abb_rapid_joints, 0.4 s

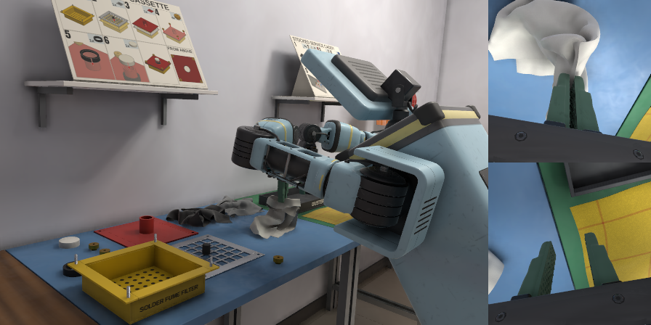R joints 131 41 -87 96 -84 97 -124, 544 -215 103, -1 -1 -100, 0 -100 1, 34. L joints 134 4 -92 78 101 -91 75, 520 -42 103, 0 0 -100, 1 -100 0, 3. Torso joints 304. Base. Camera -237 998 410, 66 -74 -15, -74 -67 4
T_ROB_R: MoveAbsJ [130.8,41.1,-87.3,96.3,-83.8,97.3,-124.4], vmax, fine, tool0;
T_ROB_R: g_MoveTo 33.9;
T_ROB_L: MoveAbsJ [134.4,4.1,-91.6,78.4,100.8,-91.2,75.0], vmax, fine, tool0;
T_ROB_L: g_MoveTo 3.2;
Set_torso [303.5];
Set_base [0.0,0.0,0.0];

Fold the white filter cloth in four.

T_ROB_L: MoveAbsJ [132.9,1.9,-92.3,76.5,99.6,-90.1,75.3], vmax, fine, tool0;
T_ROB_L: g_MoveTo 0.0;
Set_base [-0.2,0.2,0.0];
